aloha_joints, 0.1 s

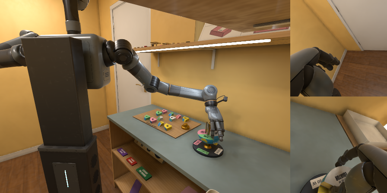R joints 38 28 115 67 -83 -78 93, 57 -716 112, 2 -6 -100, -100 8 -2, 75, tips 17 29 124, 27 87 125, 6 153 101, -16 89 122. L joints -31 75 55 131 84 -82 23, 416 443 463, 0 -1 -100, -100 -1 0, 96, tips 17 13 122, 29 -106 123, 6 -107 125, -18 -107 121. Torso joints 805. Base. Camera -666 -384 495, 97 7 -25, 6 -100 -1
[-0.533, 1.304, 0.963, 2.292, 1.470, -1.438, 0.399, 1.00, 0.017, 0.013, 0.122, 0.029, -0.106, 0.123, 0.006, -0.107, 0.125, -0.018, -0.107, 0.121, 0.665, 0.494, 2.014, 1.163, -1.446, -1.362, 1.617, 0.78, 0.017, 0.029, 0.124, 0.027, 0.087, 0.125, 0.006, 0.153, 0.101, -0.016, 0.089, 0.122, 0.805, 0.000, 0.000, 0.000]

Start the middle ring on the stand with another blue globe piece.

[-0.533, 1.303, 0.963, 2.292, 1.470, -1.438, 0.399, 1.00, 0.017, 0.013, 0.122, 0.029, -0.106, 0.123, 0.006, -0.107, 0.125, -0.018, -0.107, 0.121, 0.665, 0.494, 2.014, 1.164, -1.446, -1.362, 1.616, 0.97, 0.017, 0.013, 0.123, 0.028, 0.097, 0.124, 0.006, 0.153, 0.101, -0.017, 0.104, 0.120, 0.805, 0.000, 0.000, 0.000]
